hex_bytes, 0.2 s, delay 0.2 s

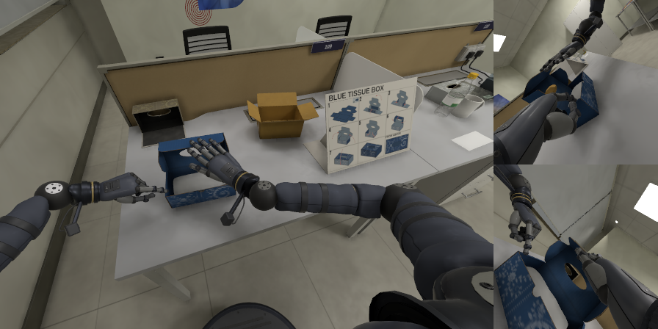R -114 485 410, -42 71 56, -63 -67 39, 28, tips 55 104 75, 27 140 102, 4 154 101, -18 145 97, -40 123 85. L -320 551 352, 32 90 29, -84 41 -34, 0, tips 33 -78 94, 29 -110 121, 5 -40 64, -10 -38 59, -22 -37 54. Base. Head -12 48. Camera 608, 0 74 67, 100 0 0

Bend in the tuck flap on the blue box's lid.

7EF8A77268E981E8ECB638008008007FC8047EF800800800800800800800800800800800800800800800FFF800800800800800800800800800800800800800800800800800800800800
